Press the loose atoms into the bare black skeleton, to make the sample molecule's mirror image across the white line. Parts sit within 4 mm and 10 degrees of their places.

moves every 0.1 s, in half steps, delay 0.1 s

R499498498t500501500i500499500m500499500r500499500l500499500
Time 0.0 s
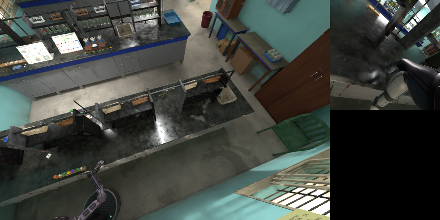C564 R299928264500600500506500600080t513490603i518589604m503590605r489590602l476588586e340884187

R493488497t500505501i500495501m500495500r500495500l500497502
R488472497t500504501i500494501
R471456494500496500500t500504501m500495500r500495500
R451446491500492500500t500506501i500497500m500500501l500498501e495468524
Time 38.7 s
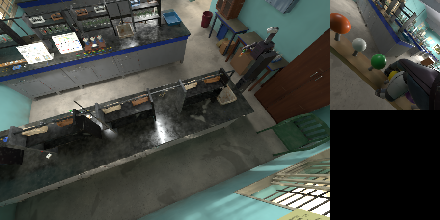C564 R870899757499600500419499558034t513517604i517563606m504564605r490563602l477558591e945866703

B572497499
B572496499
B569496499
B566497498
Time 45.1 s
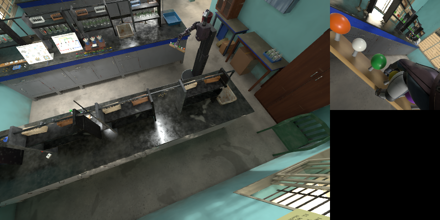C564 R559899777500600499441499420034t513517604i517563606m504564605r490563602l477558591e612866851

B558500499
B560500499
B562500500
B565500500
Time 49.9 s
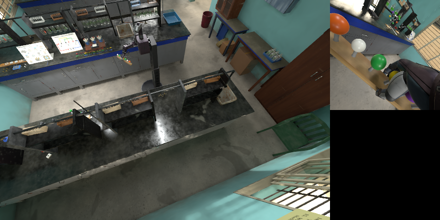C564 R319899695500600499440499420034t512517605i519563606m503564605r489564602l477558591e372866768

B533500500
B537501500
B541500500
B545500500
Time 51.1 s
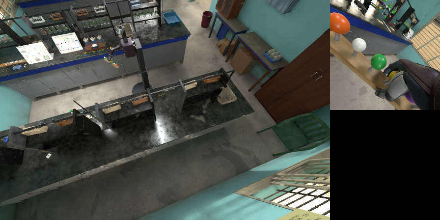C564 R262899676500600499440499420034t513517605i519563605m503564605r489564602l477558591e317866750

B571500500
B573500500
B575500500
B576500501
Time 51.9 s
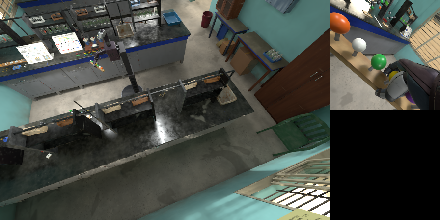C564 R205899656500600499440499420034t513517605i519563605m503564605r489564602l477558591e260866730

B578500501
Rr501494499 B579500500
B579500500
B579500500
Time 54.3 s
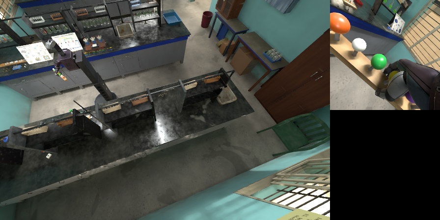C564 R065899607500600499440499420034t513517605i519563605m503563605r489564602l477558591e118866681

B513500500
Ri498479494 B509500500
hold
hold
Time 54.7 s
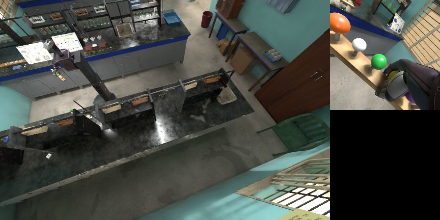C564 R060899606500600499440499420034t513517605i518563605m503563605r489563602l477558591e112866679

hold
hold
B501500502
B505499508
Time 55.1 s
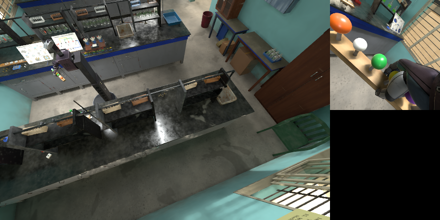C564 R061899606500600499440499420034t513517605i517563605m503563605r489563602l477558591e112866679

B509497516
B513495523
B518494531
B522493538
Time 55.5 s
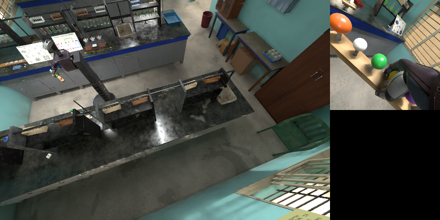C564 R056899600500600499444499417034t513517605i517563605m503563605r489563602l477558591e105866676

B526492545
B529491551
B533491558
B536490563
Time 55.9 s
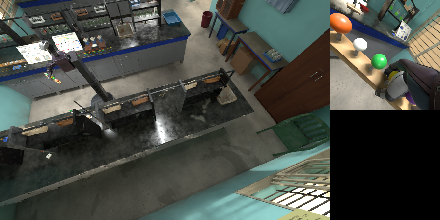C564 R046899585500600499456499410034t513517605i517563605m503563605r489563602l477558591e086866667

B540489569
Rt501536485 B542488573
B545488578
B548488582
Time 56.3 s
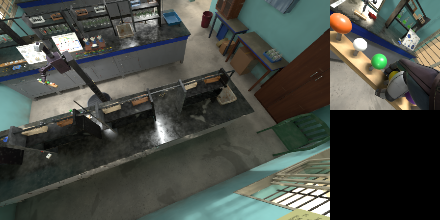C564 R034899559500600499474499403034t513517605i517563605m503563605r489563602l477558591e058866649

B549488584
B551487587
B551487588
B552487590
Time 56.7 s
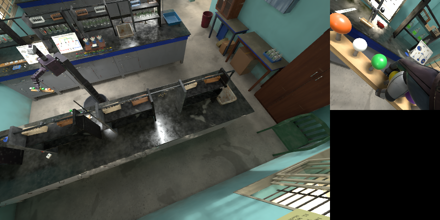C564 R027899525500600499498499400034t513517604i517563605m503563605r489563602l477558591e029866619

B551487589
B551487589
B551487588
B550487586
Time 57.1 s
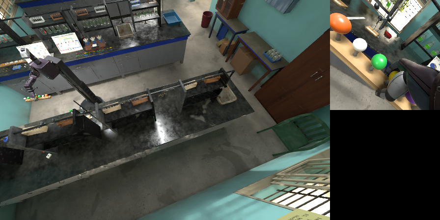C564 R028899489500600499524499403034t513517604i517563605m503563605r489563602l477558591e007866580

B548487583
B547488582
B545488578
B542489573
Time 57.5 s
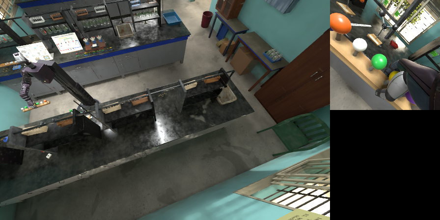C564 R038899457501600499546499411034t513517604i517563605m503563605r489563602l477558591e000866539

B539489568
B536490563
B532490557
B529492550
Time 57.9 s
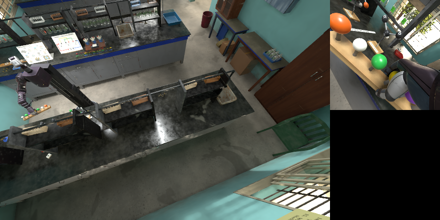C564 R051899433501600500562499421034t513517604i517563605m503563605r489563602l477558591e000866505

B526492545
B522494538
B517495530
B512496522
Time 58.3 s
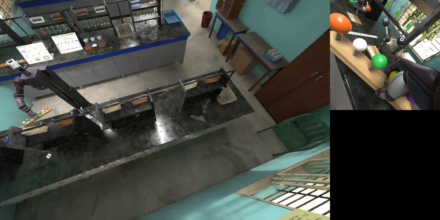C564 R062899419501600500571499430034t513517604i517563605m503563605r489563602l477558591e000866482

B508497515
hold
hold
hold
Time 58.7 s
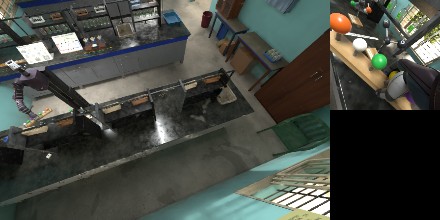C564 R065899415501600500574499432034t513517604i517563605m503563605r489563602l477558591e000866474

hold
hold
hold
R499498498500506500500
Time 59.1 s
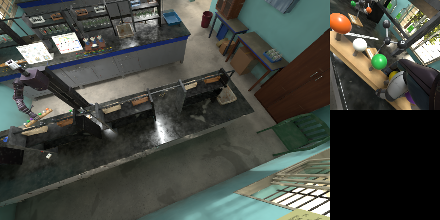C564 R065899416501600500573499432034t513517604i517563605m503563605r489563602l477558591e000866474

R496498498500512500500
R492500496500518500500
R488502494500520500500
R483504490500524500500
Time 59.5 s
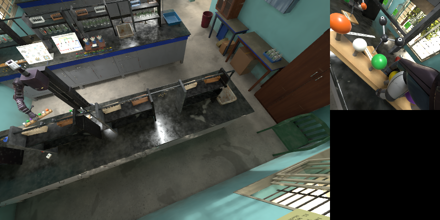C564 R064899415501600500567499426034t513517604i517563605m503563605r489563602l477558591e000866475

R478506486501526502500
R472508481500530503500
R465512479500532503500
R456516473500534500500
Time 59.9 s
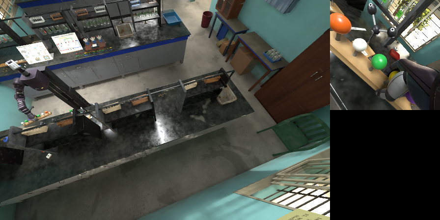C564 R059901412500600500552500415034t513517604i517563605m503563605r489563602l477558591e000868478

R448524469500532500500
R445534465500524500500
R447542467500516503500
R453548472
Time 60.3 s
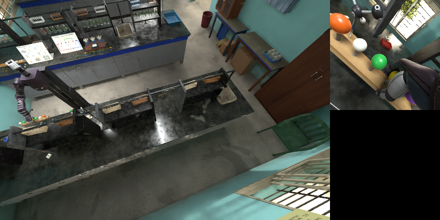C564 R048907405501600500535500406034t513517604i517563605m503563605r489563602l477558591e000869480

R462552478
R474554484
R483552490
R491548494
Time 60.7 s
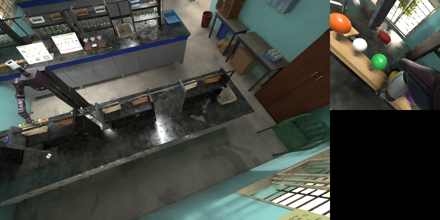C564 R041918401500600500533500406034t513517604i517563605m503563605r489563602l477558591e000869481

R495544496t500536486i500480495
R499538498
R500532500
R501526502
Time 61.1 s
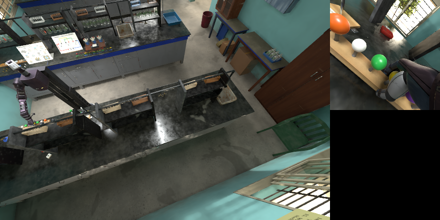C564 R039927400500600500533500406034t511517604i518563605m503564605r489564602l477558591e002871481

R501522502
R503516500
R503510500t503536485m501488496r501494498
R503504500
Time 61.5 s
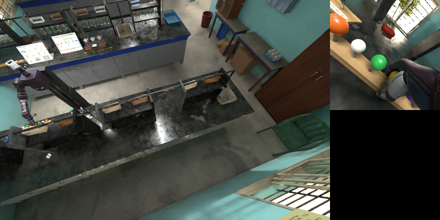C564 R039931400500600500533500406034t511517605i518563605m503563605r489564602l477558591e004872481

hold
hold
R501500502
Rt502528491i499485497m501491498r500496499
Rt500510498i500495499m500497499r500499500
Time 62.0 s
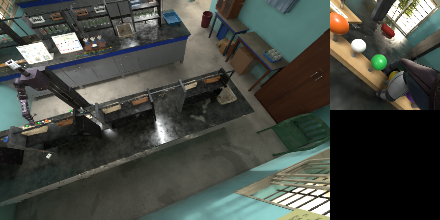C564 R039931400499600500533500406034t511517604i518563605m503563605r490564602l477558591e004872481

R503500500t500499500i500501500m500501500r500501500l500501500
Rt500497500i500503500m500503500r500503500l500503500
Rt500495500i500505500m500505500r500505500l500505500
Rt501482499i500517499m500516500r500516500l498521499
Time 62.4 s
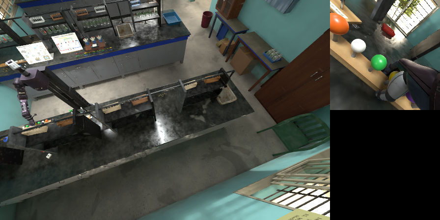C564 R039931400499600500533500406038t511514605i518565606m503565605r489565602l477558591e004872481

Rt501484499i500514500m500514500r500513500l500521498
Rt501490500i500508500m500507500r500507500l500513499
Rt501499500l501502500
Ri500498500l500500501
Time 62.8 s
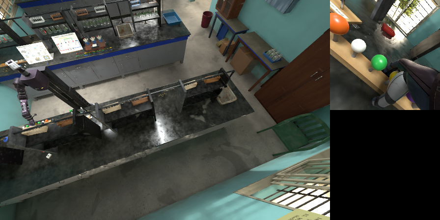C564 R040931400500600500533500406068t512499604i518580605m503579605r489579602l477579590e004872481

R501496502
R501480502
R501462502
R502444499l500499501
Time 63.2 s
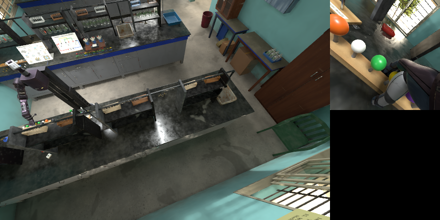C564 R040930400500600500533500406064t513501604i518578605m504578605r489578602l477578590e004872481

R502436499
R503430500l501500500
R501432502l500501500
R501442502
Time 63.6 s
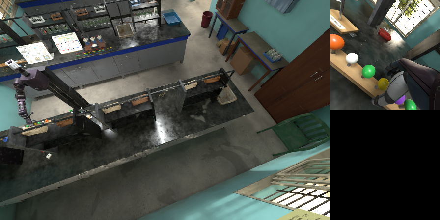C564 R039918400500600500533500406064t513501604i518578605m504578605r489578602l477578591e000869480

R503456500
R503474500
hold
hold
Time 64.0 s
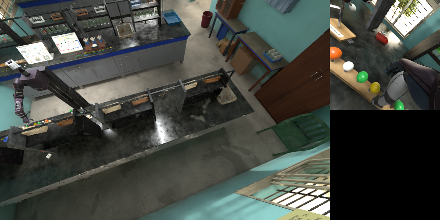C564 R039909400500600500533500406064t513501604i518578605m504578605r489578602l477578591e000866479

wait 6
Rt500499500i500502500m500501500r500499500
Rt500495500i501506500m500504500r500486498l501494502
Rt500491500i502507500m501508500r501463483l503472499
Rt500490499i502507500m502510500r502460466l506455482
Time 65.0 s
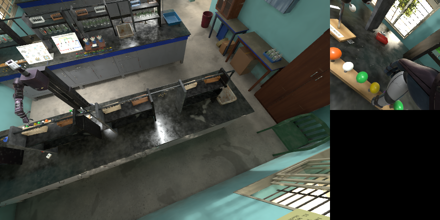C564 R039909400500600500533500406067t513499604i518580606m503579605r489575602l477577591e000866479

Ri501506499m502508500r502472457l504462463
Rm501505500l502482463
Rl500499477
Rl500501493
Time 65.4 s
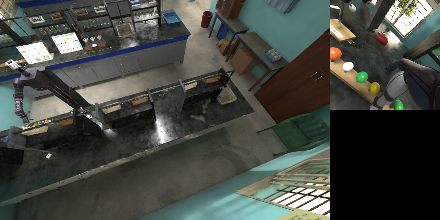C564 R039909400500600500533500406080t513490603i520588605m505589605r491534560l482531560e000866479

R503496500t500505501i500495501m500494500l501501496
R506480501500498500500t500511501i500488501m500488500r500500499
R511462505498496501500t500513501i500487501
R531448512494488505500t500513500i500489500m500489500l500500499
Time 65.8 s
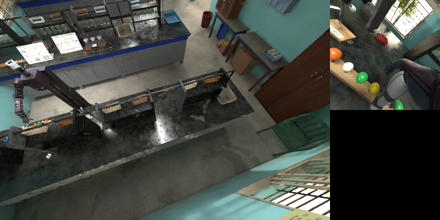C564 R040908400500600500534500406077t513494604i519583606m505584605r491534556l482533551e000865479

R551450520490482507500t500511500i500490500m500488500
R559482524489480508500t500504500i500499500m500497500
R554516520490482507500t500509500i500496500m500495500r500500498l500500498
R534534513494488505500t500502500i500501500m500499500r500499500l501500500
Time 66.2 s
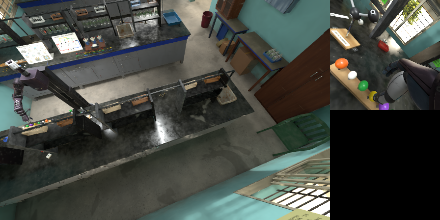C564 R046899403497600495541497409051t513507605i519571606m505572606r491534555l482533550e000865477

R516532506t500507499i500496499m500495499r500500499l500500499
R504522502t500499500m500497500r500500501l500500501
Rt500504500i500498500m500497500
Rt500498500m500499500
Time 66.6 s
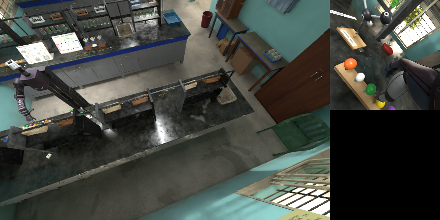C564 R052905405494599491548495412042t513513604i519568605m505568605r491534554l482533550e000868479

hold
Ri500499500m500501500
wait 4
R502500499
hold
hold
hold
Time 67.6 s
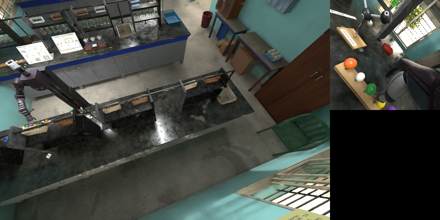C564 R052906404494599491548495412044t513511604i519568605m505568605r491534555l482533550e000868479

R500520500t500502500i500499500m500499500
R497540500t500507500i500497500m500496500r500500499l501500499
R497552500t500502500i500499500m500499500r500500501l501500500
R497550500t500508499i500496499m500496499r500500499l500500499
R500542500t500501500i500498500m500499500r500500501l500499500
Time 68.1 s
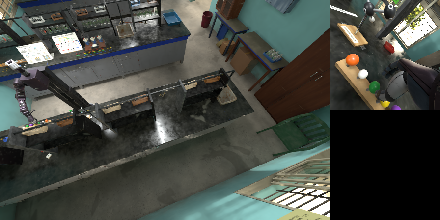C564 R051912404494599491548495412037t513515604i519566605m505565605r491534555l482533550e000869481

R500530500t500507499i500496499m500496499r500500499l500500499
R502514499t500497501i501500501m500500501r500500501l500500501
hold
R503500500
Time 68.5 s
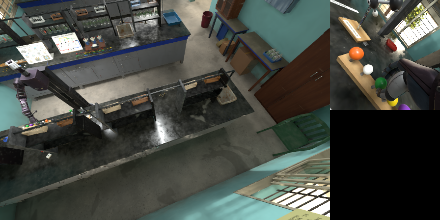C564 R050918404494599491548495412030t513519604i520563605m505563605r492534555l482533550e002871482

Rt500504500i500494500m500495500
hold
Ri500493500m500494500
Rt500505500i500494500m500494500
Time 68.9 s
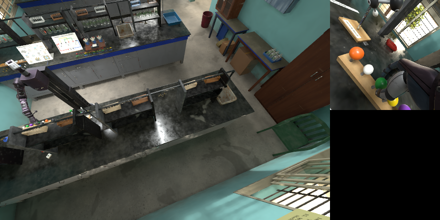C564 R051918404494599491548495412028t513519605i520560606m505560606r492534556l482533551e002871482

Rt499500500m500494500
Rt500501499i499497499m500499499
Rt500508498i499496498m500498498r500500499l501500499
Rt501516496i499495498m500496498r500500497l501500498
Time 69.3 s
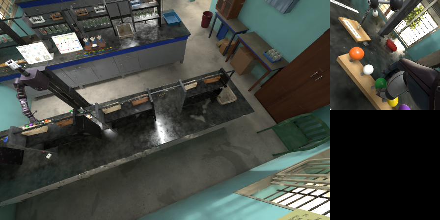C564 R051918404494599491548495412025t512518605i520555606m505556606r492534556l482533551e002871482

R501498502t502518496i499493498m500494498
R503488500t502516496l501500498
R503476500i499492498m500493497r500500498l501500498
R502468499i499491498r500500498
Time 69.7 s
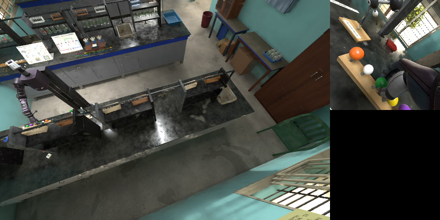C564 R051918404494599491548495412022t513522604i520556605m505557605r492534553l482533548e002871482

R502468499r500500498l500500498
R503480500
Rr500500498l500500498
hold
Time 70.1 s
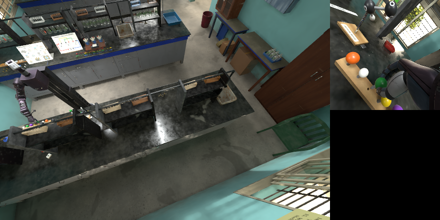C564 R051912404494599491548495412022t513521604i521556606m506557605r492534551l482533546e000869480

hold
R506484501497498502500r500501498l500501498
R510470503495496506500
R515460504489490515500
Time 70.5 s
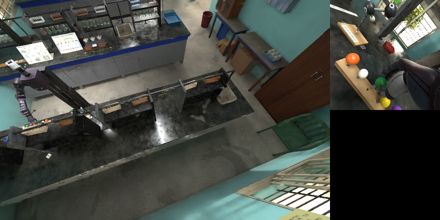C564 R051910404494599490548494413022t513521604i521555606m506557605r492534549l482534544e000869480

R520460508483484524500
R528462512478480531500r500501499l500501499
R534464513474478536500
R538468515473478537500
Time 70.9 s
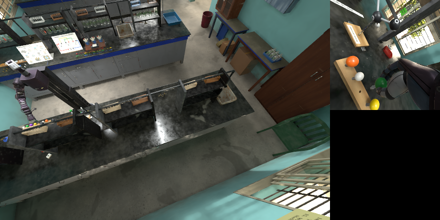C564 R055903405479595476559493419022t513521604i521555606m506557605r492535548l482534543e000869479

R538472515474476539500
R538476515474476539500
R538482515474476539500
R539486514473476537500
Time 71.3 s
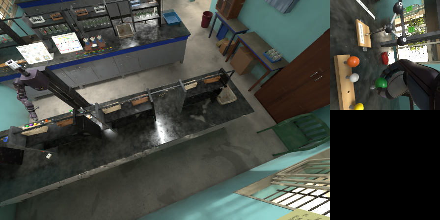C564 R061897407461580455572496431022t513521604i521555606m506557605r492535547l482535543e005872477

R539490514471476538500
R538492515473478537500e527520510
R536496516474478536500e532524524
R534498513476480532500e526520523
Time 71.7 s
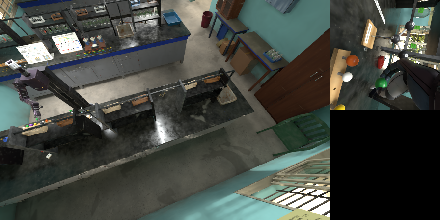C564 R068894409452558435582504443022t513521604i521555606m506557605r492535547l482535543e010875478

R530500511481482528500
R522502506484486522500
R516502506489490515500
R510502503494494509500
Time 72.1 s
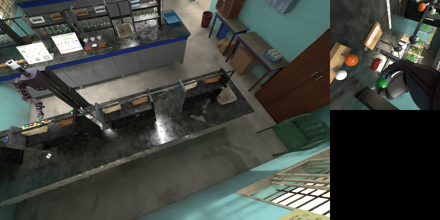C564 R073894411451540422587513452022t513521604i521555606m506557605r492535547l482535543e014878481

R504500502498498504500
R503500500
hold
hold
hold
